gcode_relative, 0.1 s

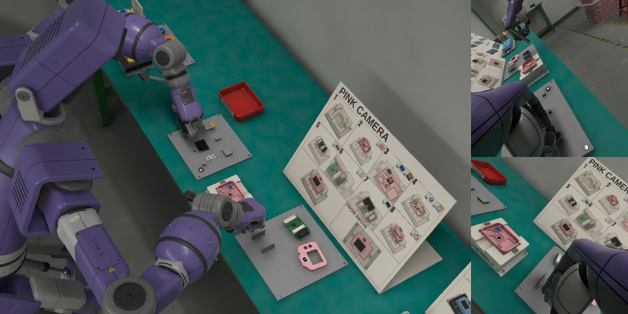R 439 -310 76, 0 0 -100, 97 24 0, 0, tips 21 44 80, 17 48 125, 6 44 75, -10 40 66. L 463 74 30, 0 0 -100, -5 100 0, 2, tips 17 -33 107, 18 -57 109, 7 -43 71, -10 -40 62. Base. Camera -6 -1117 1437, 30 57 -76, 89 -46 0

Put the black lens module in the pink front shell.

T2 G91 G1 X1.6 Y-10.8 Z11.0 A0.4 B-0.2 C0.5 S0.1
